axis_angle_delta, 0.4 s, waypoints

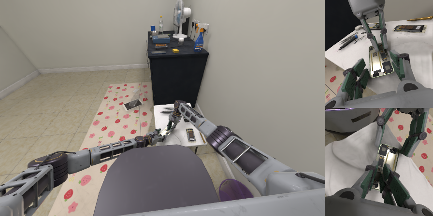R 614 -130 34, -28 34 -90, 77 64 0, 15. L 575 -56 33, 55 -67 -50, -77 -63 -1, 66. Camera 91 -24 794, 72 -6 -69, -10 -100 -2

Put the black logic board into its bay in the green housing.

right position: 0.0 0.0 -0.1; rotation: 0.38 -0.82 0.43 0.1; gripper: 3.1
left position: 0.0 0.0 0.0; gripper: 6.0
